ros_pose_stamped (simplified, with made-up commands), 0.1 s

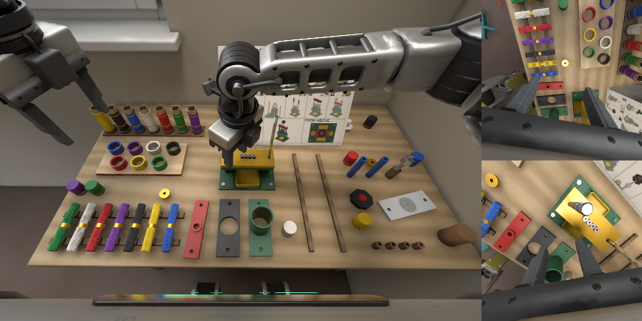R 384 12 172, 4 5 -100, 80 -60 0, 43. L 350 261 310, 0 0 -100, 94 -34 0, 69. Base. Head 0 55. Camera 112 0 536, 57 0 -82, 0 -100 0
right_pose: {position: {x: 0.3836, y: 0.0121, z: 0.1720}, orientation: {x: -0.894, y: -0.448, z: -0.029, w: 0.013}}
right_gripper: {position: 0.0427}
left_pose: {position: {x: 0.3503, y: 0.2610, z: 0.3102}, orientation: {x: -0.819, y: -0.574, z: 0.000, w: 0.003}}
left_gripper: {position: 0.0694}
base: {forward: 0.0000, left: 0.0000, turn_left: 0.000}
head: {pan: 0.001, tilt: 0.961}

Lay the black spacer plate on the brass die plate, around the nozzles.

right_pose: {position: {x: 0.3477, y: 0.0183, z: 0.1480}, orientation: {x: -0.945, y: -0.327, z: -0.021, w: 0.009}}
right_gripper: {position: 0.0517}
left_pose: {position: {x: 0.3504, y: 0.2610, z: 0.3103}, orientation: {x: -0.819, y: -0.574, z: 0.000, w: 0.003}}
